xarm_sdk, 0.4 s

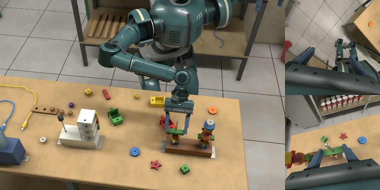R 582 -263 134, 56 -32 -77, -49 -87 0, 63. L 273 315 376, 0 0 -100, 0 -100 0, 110. Base. Camera 1172 -633 1114, -62 24 -75, 36 93 0
right.set_servo_cartesian([581.5, -262.8, 134.2, 179.7, -40.0, -29.0])
right.set_gripper_position(490)
left.set_servo_cartesian([272.6, 314.9, 376.2, -180.0, 0.0, 0.0])
left.set_gripper_position(850)
base.move(0.0, 0.0, 0.0)

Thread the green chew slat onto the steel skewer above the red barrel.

right.set_servo_cartesian([581.4, -262.7, 120.3, 179.6, -39.9, -28.9])
right.set_gripper_position(598)
left.set_servo_cartesian([272.5, 315.0, 376.3, -180.0, 0.0, 0.0])
